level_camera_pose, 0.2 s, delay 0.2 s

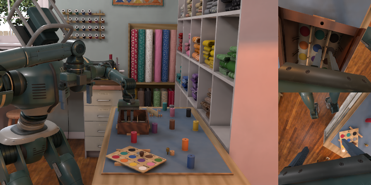R -233 293 1103, 0 100 0, 66 0 75, 110. L -49 511 1549, 0 100 0, -100 0 -2, 20. Base. Camera 560, 0 22 98, 100 -1 0
R442573526500600500566500575110 L488628637500600500400500498020 B500500500

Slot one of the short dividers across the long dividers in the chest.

L488609637500600500400500498020
